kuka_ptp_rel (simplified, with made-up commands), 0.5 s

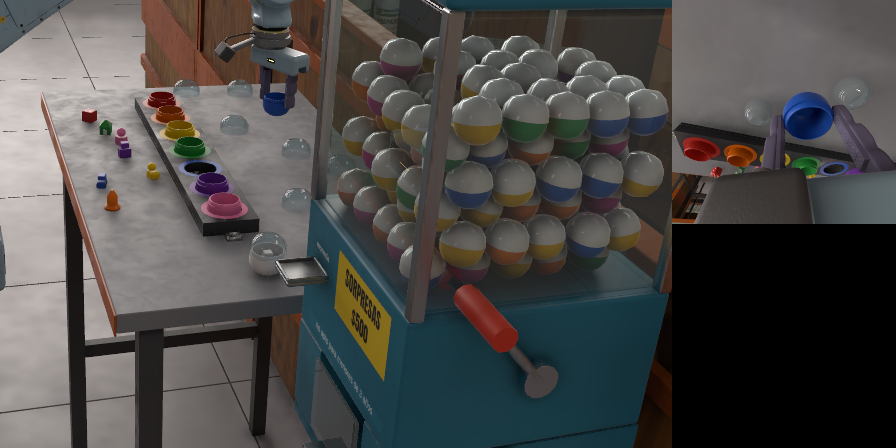R joints -25 57 0 61 -20 73 -24, 662 283 80, 0 0 -100, 49 -87 0, 48. Torso joints 541. Base. Camera 111 -1442 703, 34 83 -43, 94 -34 8

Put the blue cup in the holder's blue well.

PTP_REL {A1 4.23, A2 -15.08, A3 1.14, A4 31.79, A5 5.36, A6 -20.50, A7 3.45}
GRIP(45.9)
